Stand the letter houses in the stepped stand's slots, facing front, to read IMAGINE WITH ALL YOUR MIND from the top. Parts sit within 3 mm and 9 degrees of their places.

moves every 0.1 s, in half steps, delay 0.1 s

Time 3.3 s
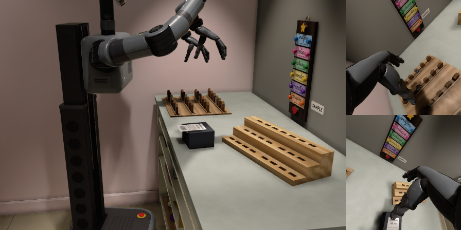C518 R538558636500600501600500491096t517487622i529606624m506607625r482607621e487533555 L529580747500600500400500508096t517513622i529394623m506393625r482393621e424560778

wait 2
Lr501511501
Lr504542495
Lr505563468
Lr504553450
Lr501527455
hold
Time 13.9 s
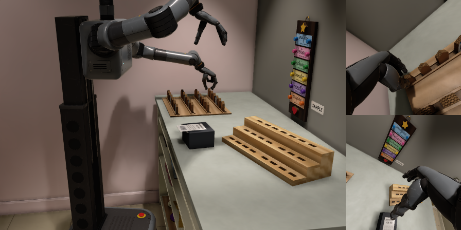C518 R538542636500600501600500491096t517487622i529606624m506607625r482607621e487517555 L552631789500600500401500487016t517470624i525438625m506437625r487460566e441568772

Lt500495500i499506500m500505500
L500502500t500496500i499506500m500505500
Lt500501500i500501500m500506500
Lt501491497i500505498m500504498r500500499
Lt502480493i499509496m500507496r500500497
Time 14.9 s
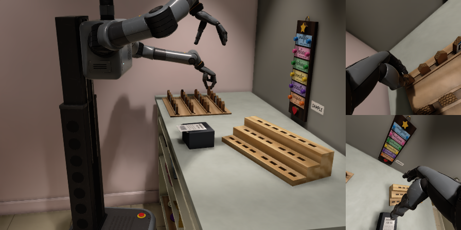C518 R538542636500600501600500491096t517487622i529606624m506607625r482607621e487517555 L550624788501600500400501492007t517465623i524442625m506442625r487460561e439565773

L458434469500530500500
L451434461500536500500m500512494r500500497
L445436459499538502500
L443438459499540502500
L442442456499540502500i499514494m500511494r500499499
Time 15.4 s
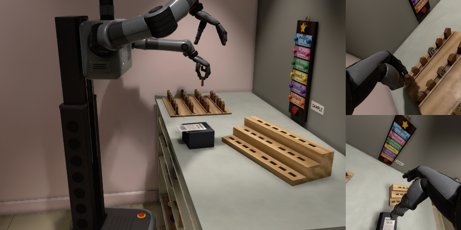C518 R538542636500600501600500491096t517487622i529606624m506607625r482607621e487517555 L537607777501600501403501526007t516466623i524443625m506442624r487460558e426555776

L442444456499538502500
L446450462499534502500
L455460467499528502500r500499499
L466472476499522502500
L478480485499514502500
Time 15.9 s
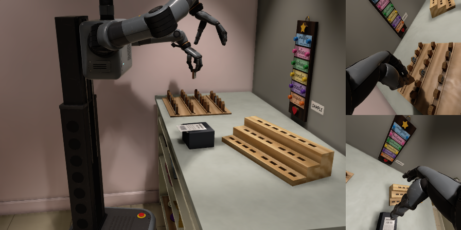C518 R537542636500600501600500491096t517487622i529606624m506607625r482607621e487517555 L526597769501600501413500548007t516466623i524443625m506442624r487458557e417555775

L488490491498508499500
hold
L500500500499500502500
hold
hold
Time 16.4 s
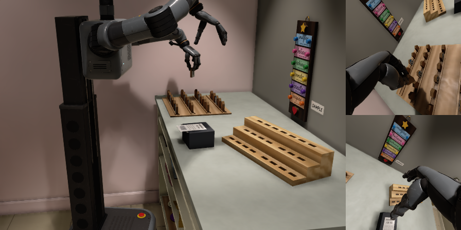C518 R538542636500600501600500491096t517487622i529606624m506607625r482607621e487517555 L524596768500600500414500551007t516466623i524443625m506442624r487458557e417555775

hold
B499500495
B498500486
B497500474
B496500463
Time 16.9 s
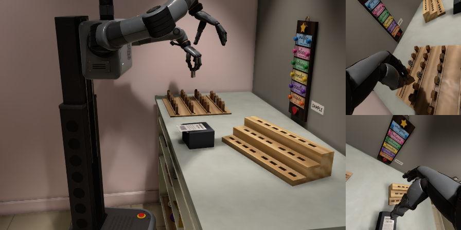C518 R536542632500600500599500488096t517487622i529606624m506607625r482607621e483517552 L527596764500600500416500554007t516466623i524443625m506442624r487458557e420555775

R500500496 L501498496 B495500453
R500500496 B493500445
L501500496 B492500439
R496498499 B492501433
R496498499 B491501427
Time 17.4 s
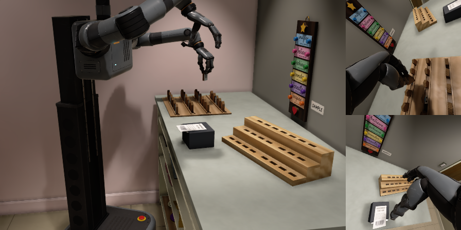C518 R526542607500600501595500468096t517487622i529606624m506607625r482607621e457517540 L545596738500600500429500570007t516466623i524443625m506442624r487458557e442555771

B490501422
L499498497501502498500 B490501420
B490501418
L500500500500500500500 B490501418
L499500502 B490501420
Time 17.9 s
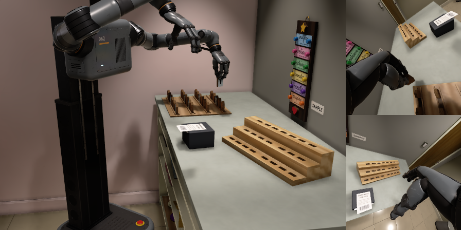C518 R502542576500600501581500441096t517487622i529606624m506607625r482607621e417517533 L559596696500600500453500588007t516466623i524443625m506442624r487458557e471555758

B491501422
B491501427
R500500500 B492501432
B493501439
B494501447
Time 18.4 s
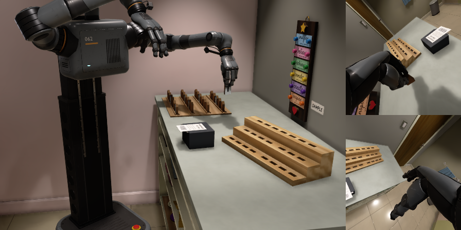C518 R475542556501600500563500422096t517487622i529606624m506607625r482607621e381517536 L561596656500600500478500598007t516466623i524443625m506442624r487458557e492555739

R502500501 B494501455
L501500503 B495501464
R501500503 B497501474
L501500503 B498500485
R504500501 L501502503t504475489m500511495r500499500 B500500494
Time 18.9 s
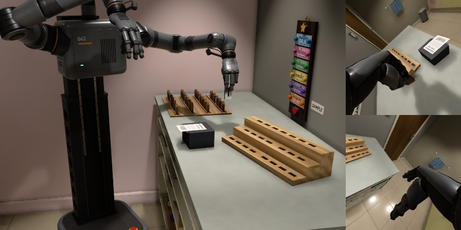C518 R460542549501600500552500415096t517487622i529606624m506607625r482607621e365517541 L558596638500600500490500600007t516466623i524443625m506442624r487458557e500555729

B507500497
B517500493
B528500487
B538500480
B547499475
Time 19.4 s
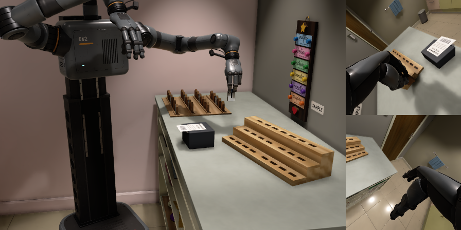C518 R463542539501600500550499414096t517487622i529606624m506607625r482607621e368517533 L563596626500600499493501600007t517465623i524442625m506442625r486457557e507555717

L501500492 B555499471
B561498470
B565498469
B567498469
B568498470
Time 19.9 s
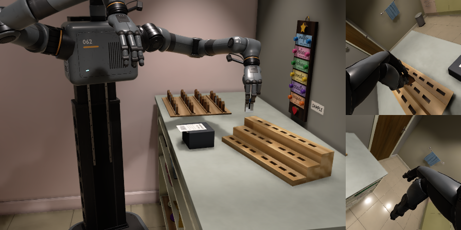C518 R466542504501600500541500409096t517487622i529606623m506607625r482607621e371517508 L575596579500600500503500600007t517465623i524442625m506442625r486457557e529555677

B566498470
B562498471
B556498475
B550498479
B541499483
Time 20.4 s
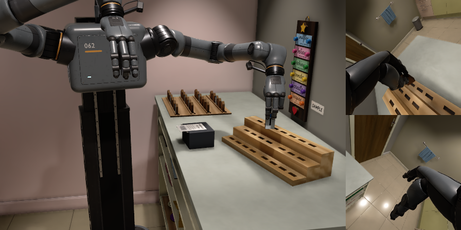C518 R466542469501600500531500405096t517487622i529606623m506607625r482607621e371517484 L582596533500600500514500599007t517465623i524442625m506442625r486457557e545555635

L500498506 B531499488
B521499492
B510499496
hold
hold
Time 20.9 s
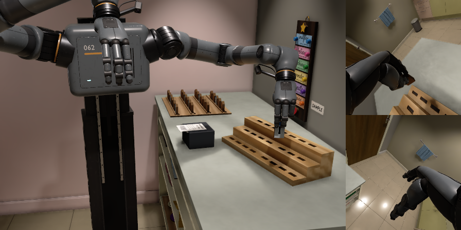C518 R465542458501600500529500404096t517487622i529606623m506607625r482607621e371517476 L583596520500600500516500599007t517465623i524442625m506442625r486457557e550555623

L511500521500514500500 B500500500
L527506536500528500500
L543512555500544500500
L553514574502560501500
L561512592504572500500
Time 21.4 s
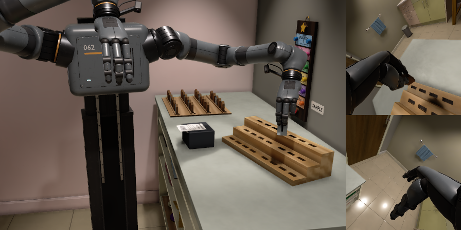C518 R465542459501600500529500404096t517487622i529606623m506607625r482607621e371517476 L591598532500600500546500589007t517465623i524442625m506442625r486457557e550557621

L564514600507576498500
L561514592512572496500
L552510576516562493500t504476491i499515494
L540506558514546491500e518466477
L526504542510532491500e513462488
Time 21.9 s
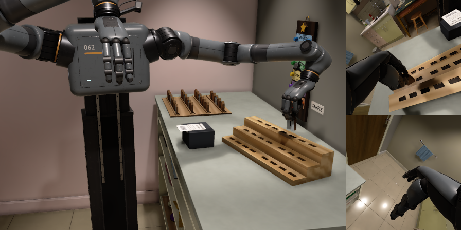C518 R465542459501600500529500404096t517487622i529606623m506607625r482607621e371517476 L605601554506600507587492548007t517465623i524442625m506442625r486457557e556551612

L514502525506518496500e507468494
L505500510503508499500e503480497
L501500503503502499500e503490497
Le500498500
hold
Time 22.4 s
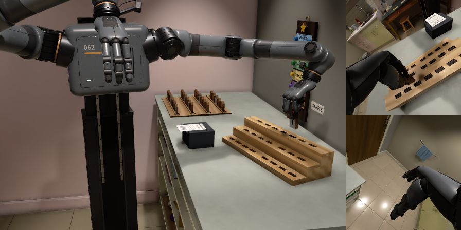C518 R465542459501600500529500404096t517487622i529606623m506607625r482607621e371517476 L607601557509599509591488540007t517465623i524442625m506442625r486457557e557546611

L500500500
hold
hold
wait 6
L498526512510500491500
L496550522518498481500
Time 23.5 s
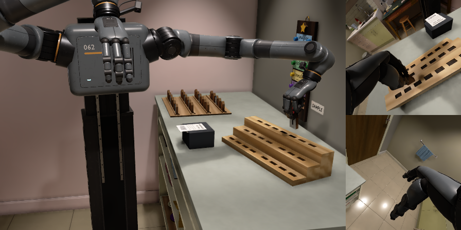C518 R465542459501600500529500404096t517487622i529606623m506607625r482607621e371517476 L608601558510599510591487540007t517465623i524442625m506442625r486457557e557546612

L492548514522500476500
L490532498521502478500
L490520487514502486500e504488495
L493512484e501492496
L495508490497500501500e501498498
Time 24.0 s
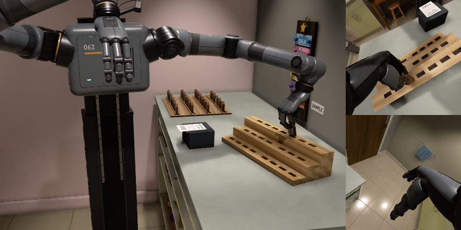C518 R465542459501600500529500404096t517487622i529606623m506607625r482607621e371517476 L606611559525593526587466536007t517465623i524442625m506442625r486457557e556545614

L498506495492500505500
L504502506482498512500
L509502514473498520500
L514506518471498525500
L514508518475498525500
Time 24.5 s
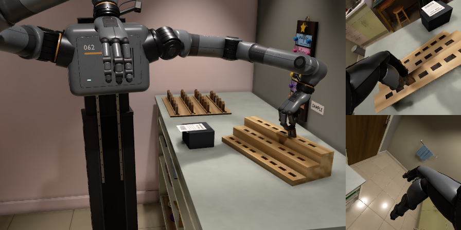C518 R465542459501600500529500404096t517487622i529606623m506607625r482607621e371517476 L607613560515598512589481541007t517465623i524442625m506442625r486457557e556550614

L509508510485500516500
L503504503
hold
hold
L501500503t503481493i499512496m500508496
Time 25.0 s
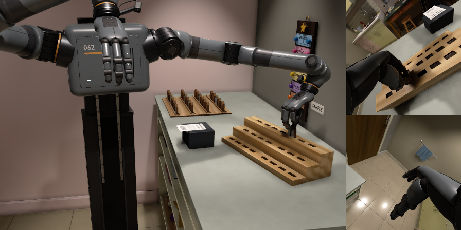C518 R465542459501600500529500404096t517487622i529606623m506607625r482607621e371517476 L608614561505600502591494542007t517465623i524442625m506442625r486457557e556552612

L501498503t501494498i500504499m500503499
L500496500t500501500i500499500m500499500
Lt500501500m500499500
L500496500t500501500i500498500m500498500
L500494500t500502500i500498500m500498500
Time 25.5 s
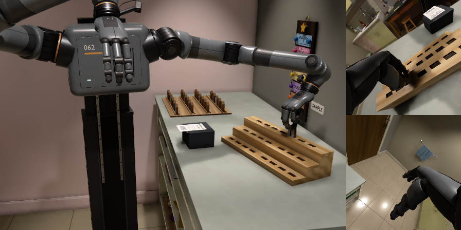C518 R465542459501600500529500404096t517487622i529606623m506607625r482607621e371517476 L608613561506600503590494542011t517468623i525441625m506440625r486457557e556552612

L500486500499500502500t500504500i501494500m500495500r500501501
L500474500499500504500i500495500r500501505
L502460501497500507500t500502500i500497500m500497500r500503507
L499452508495496509500t500501500i500499500m500498500r500502507e503474503
L489462539495478507500i500499499r500501505e483474545
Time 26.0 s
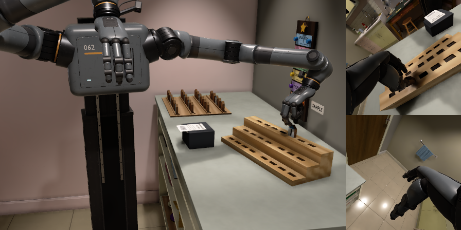C518 R465542459501600500529500404096t517487622i529606623m506607625r482607621e371517476 L608606561502600501591498542020t517471623i525435625m506436625r487459562e557549612

L477476577499458504500r500500503
L467492607499444502500
L465498624500438500500r500500501
L465506628500436500500e395542599
L467510624500436500500e389562575
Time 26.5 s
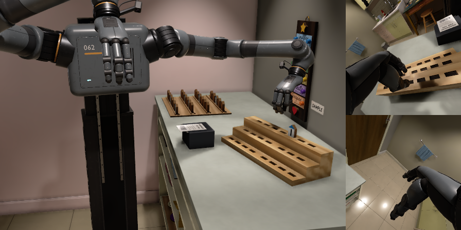C518 R465542459501600500529500404096t517487622i529606623m506607625r482607621e371517476 L601602586500600500563500577021t517471623i525434624m506434625r487460566e536552639

L465514624499436502500e387574553
L464514621499436502500e391564537
R498500499 L463516623502436501500e396558524
L465518624502436501500e406554510
L465518624499436502500e414546501
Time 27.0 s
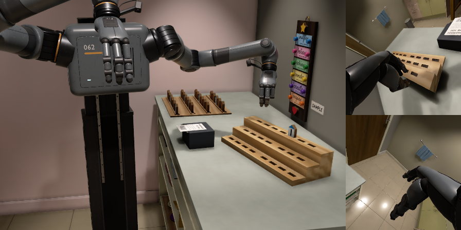C518 R465542459501600500529500404096t517487622i529606623m506607625r482607621e371518476 L591606619501600500508500600021t517472623i525434624m506434625r487460566e508569648

L464518621499438502500e422532497
L465520624502436501500e431534490
L464520625502436501500e438528489
R500500500 L465518624500438500500e453528484
L465518624502438501500e462524483
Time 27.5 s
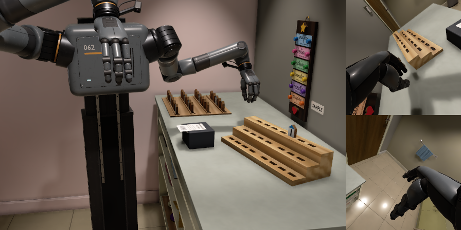C518 R465542459501600500529500404096t517487622i529606623m506607625r482607621e371517476 L582610652500600499451501587021t517472623i525434624m506434625r487460566e490578645

L465520622502436501500e476530478
L465520622502436501500e483522483
L466520620500436500500e487510490
L465518622503436499500e499512491
L465520622503436499500e507510494
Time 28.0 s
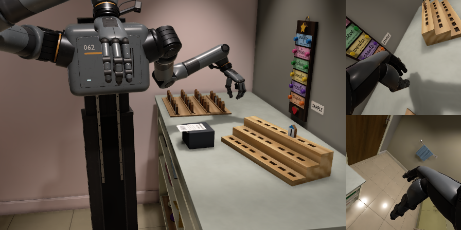C518 R465542459501600500529500404096t517487622i529606623m506607625r482607621e371517476 L571616689500600499408501538021t517472623i525434624m506434625r487460566e486583642

L469522619502438501500e507498503
L473518608502444501500e509488510
L477514592502452501500
L484510569503464499500
L490506548503476499500
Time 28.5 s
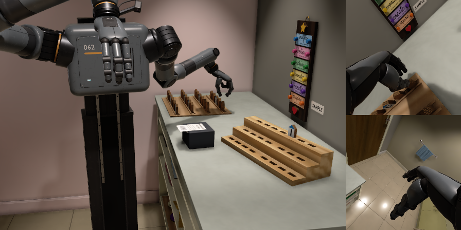C518 R465542459501600500529500404096t517487622i529606623m506607625r482607621e371517476 L563621714500600499400500494021t517472623i525434624m506434625r487460566e488580644

L497502525502488501500
L501500509502496501500
hold
hold
hold
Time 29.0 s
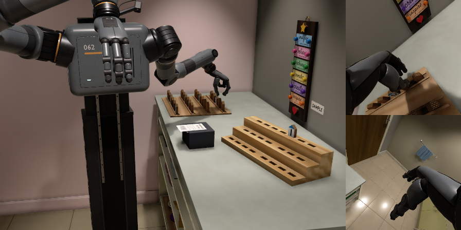C518 R465542459501600500529500404096t517487622i529606623m506607625r482607621e371517476 L562621718500600500401500485021t517472623i525434624m506434625r487460566e489580644

hold
hold
L503500499
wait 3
L505518487
L510536474500498500500
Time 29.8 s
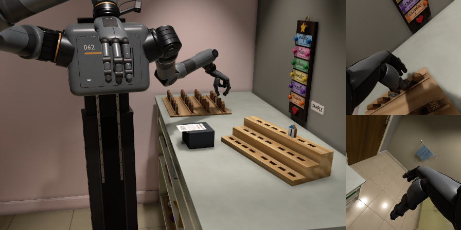C518 R465542459501600500529500404096t517487622i529606623m506607625r482607621e371517476 L563622718500600500401500486021t517472623i525434624m506434625r487460566e489581644

L511544472
L509540478t500498500i500501500m500504499
L505532487t500495500i500504500m500506499
L500522496m500506500
L498512499t500496500i500504500m500504500
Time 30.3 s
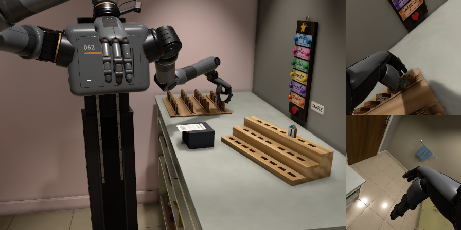C518 R465542459501600500529500404096t517487622i529606623m506607625r482607621e371517476 L565632713500600500401500485015t517469623i525436624m506439624r487460566e488585640

L500504500t500496500i500504500m500504500
Lt500501500i500504500m500499500
Li500504500m500499500
Lt500498499i500499500m500501499
L500498500t501487497i500503499m500506498r500500499
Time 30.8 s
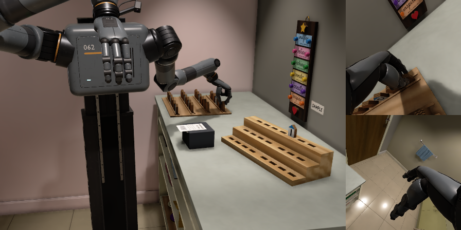C518 R465542459501600500529500404096t517487622i529606623m506607625r482607621e371517476 L565633713500600500401500485011t517468624i525441625m506440625r487460566e489585640

L499480497t503478493i499507497m500511496r500500497
L499460491500504500500t503474489i499512495m500513494
R500500500 L503452471500526500500t503476490i499513495r500500497
L505454448500554500500m500513494r500500497
L505456431500574500500r500500497e503482514
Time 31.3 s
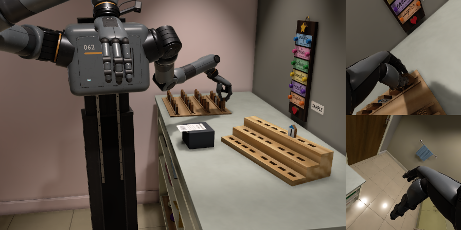C518 R465542459501600500529500404096t517487622i529606623m506607625r482607621e371517476 L565624707500600501400500504007t517464623i525440624m506442624r487460563e486583642

L509460417498584499500r500500497e511482515
L510464409498588499500e514482514
L510468403499590502500r500499497e518484514
L510470397499590502500
L510472392497590501500
